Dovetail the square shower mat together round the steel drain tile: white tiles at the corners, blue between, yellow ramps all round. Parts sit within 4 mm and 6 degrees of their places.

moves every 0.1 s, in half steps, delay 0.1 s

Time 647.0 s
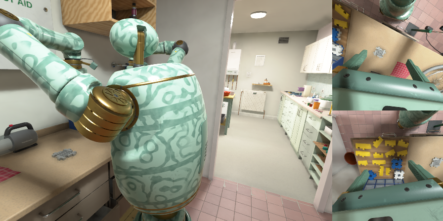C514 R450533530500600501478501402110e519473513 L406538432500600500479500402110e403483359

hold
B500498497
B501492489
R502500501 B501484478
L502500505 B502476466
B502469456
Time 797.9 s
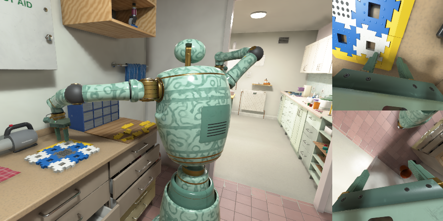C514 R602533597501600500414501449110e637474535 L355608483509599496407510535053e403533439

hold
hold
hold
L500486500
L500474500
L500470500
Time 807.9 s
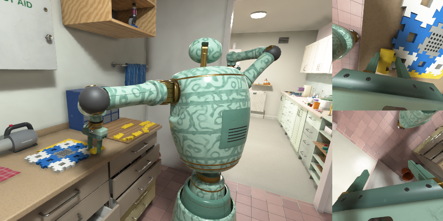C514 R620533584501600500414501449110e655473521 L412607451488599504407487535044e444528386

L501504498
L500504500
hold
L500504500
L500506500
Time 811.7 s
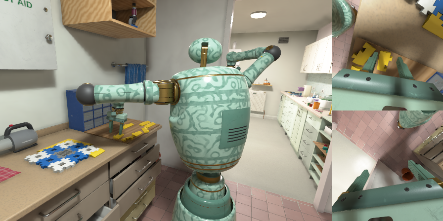C514 R620533584501600500414501449110e655474521 L427601503488599501403488519053e419531432

L504506515
L501508503
hold
L500502500
hold
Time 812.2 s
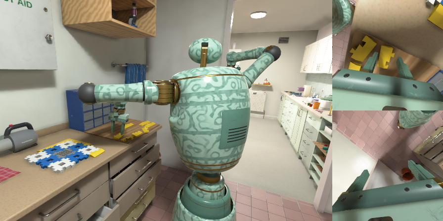C514 R620533584501600500414501449110e655474521 L427603505488599502402488518053e419531434

hold
hold
L499510497
L498520499
L498524499
L500522500
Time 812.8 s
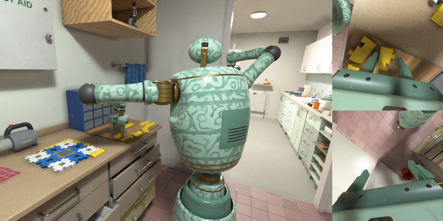C514 R620533584501600500414501449110e655474521 L427606505488599502402488519053e419532435

L500518500
L500514500
L500508500
hold
hold
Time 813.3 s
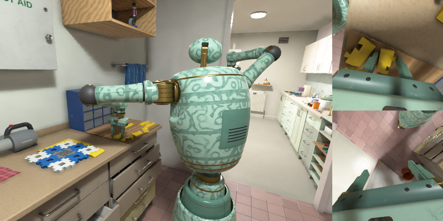C514 R620533584501600500414501449110e655474521 L427609505488599502402488518052e419533435

L501504498500502500485
hold
L499504497499500502500
hold
hold
L498504499499500502493
L498504499499500502504
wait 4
L499484497
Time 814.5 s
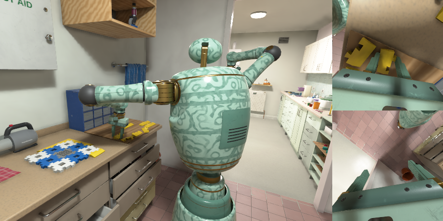C514 R620533584501600500414501449110e655474521 L427609505489599502403488519044e419533435

L499464493500500500500
L493456468501502498500
L483460437500504500500
L475472416500506500500
L473486406500506500500
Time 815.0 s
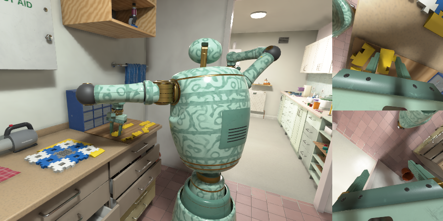C514 R620533584501600500414501449110e655474521 L424601496488599503403488521044e422530421

L473496402500506500500
L474500404500506500500
L472500403498508499500
L471500405498508499500
L471500405500506500500e561500425
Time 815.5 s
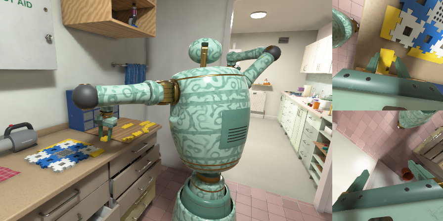C514 R620533584501600500414501449110e655474521 L417600469489599504405488528044e435528395

L470500403499506502500
L472500403499506502500
L472504403500506500500
L473510411500506500500e558504456
L476516418500506500500e548510467
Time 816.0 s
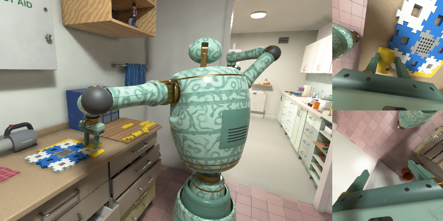C514 R620533584501600500414501449110e655474521 L409600443489599504406488533044e452528379

L483520446e528510482
L490524469
L494518489
L499510497
L502504501
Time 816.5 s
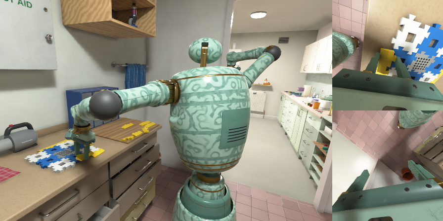C514 R620533584501600500414501449110e655474521 L405605433489599505407488535044e456530377

hold
L500500500
hold
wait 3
L500504500500502500500
L499510502
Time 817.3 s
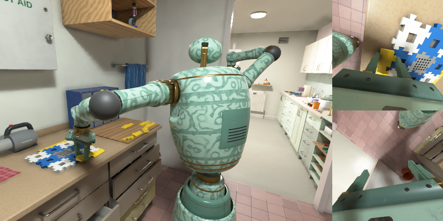C514 R620533584501600500414501449110e655474521 L405606433489599504407488536044e456530377

L499510502501502498500
L500506500
hold
L501502498
L501504498
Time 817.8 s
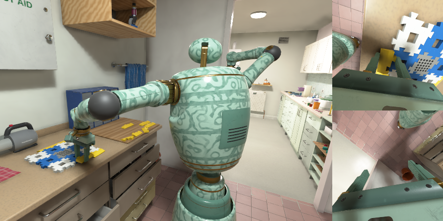C514 R620533584501600500414501449110e655474521 L405608433490599505408489536044e455530377

L500506500
L500506500
hold
hold
L503502499498498499500
L503500499497498501500
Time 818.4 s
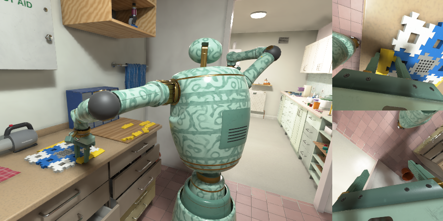C514 R620533584501600500414501449110e655474521 L405609433489599505407488536044e455530378

hold
L502500501
L500500500
hold
L499502497
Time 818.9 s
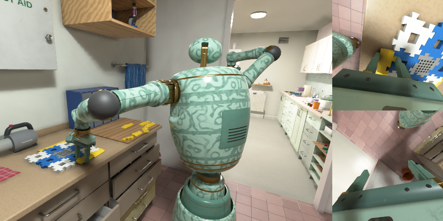C514 R620533584501600500414501449110e655474521 L405609433489599504407488536044e455530378

L501502498
hold
L500504500
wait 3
L501504498500500500510
L501504498500500500509
L500502500
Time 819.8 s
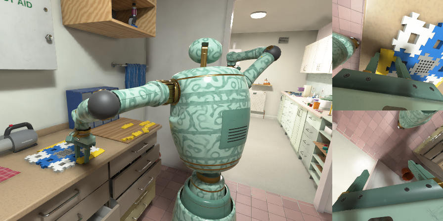C514 R620533584501600500414501449110e655474521 L405610433489599504407488536054e455530378

hold
hold
L500494500
L500488500
L500488500e507502494
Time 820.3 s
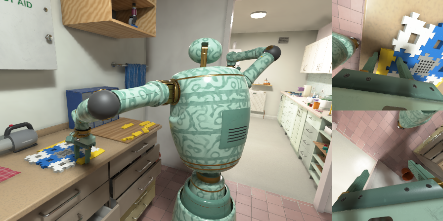C514 R620533584501600500414501449110e655474521 L405609433489599504407488536053e455530378

L500490500
hold
hold
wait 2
L485498513498500490509
L470496528493500481500
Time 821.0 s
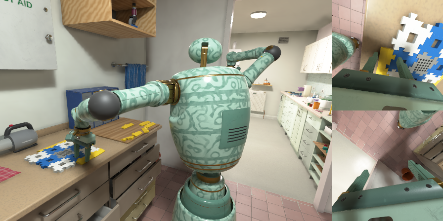C514 R620533584501600500414501449110e655474521 L405608433489599503407489536053e453530379

L462498535492500479500
L465502532493500481500
L478508519494500489500
L493512506498500495500
L501514498
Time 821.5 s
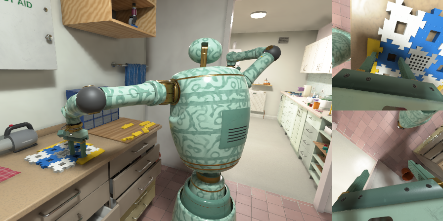C514 R620533584501600500414501449110e655474521 L397609440505600498407505536062e440529390

L503518499502500501500
L503522499503500508500
L503524499505500513500e516510483
L503522497503500508500
hold
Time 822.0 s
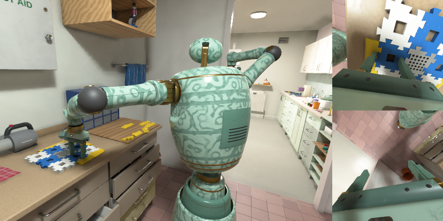C514 R620533584500600500414501449110e655474521 L397609441497600501407497536060e442530388

hold
hold
L506494505
L512466517501500503492
L525452540
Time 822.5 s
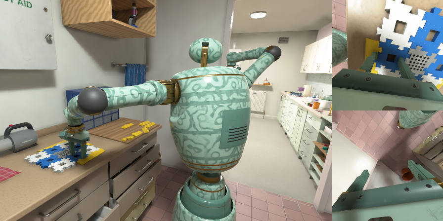C514 R620533584501600500414501449110e655474521 L398608442499600500407499535062e442529388

L546460563501502503500
L558478580501504503500e480502519
L560490585501502503500
L560496585502502505500
L564498586
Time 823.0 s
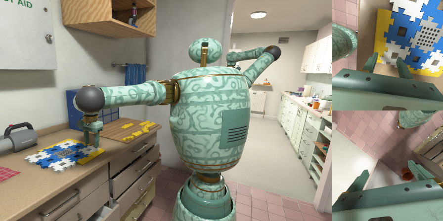C514 R620533584501600500414501449110e655474521 L411601461496600501407496537052e436528394

L564498586503502503500
L561500587503504503500
L562500586
L563498588501502503500
L564500586503502503500e462504597
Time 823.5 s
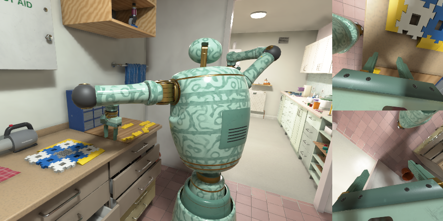C514 R620533584501600500414501449110e655474521 L428601484493600502408492539052e424530415

L562500586503502503500
L559498587503502503500
L560500585
L559500582502502501500
L555500576501502503500
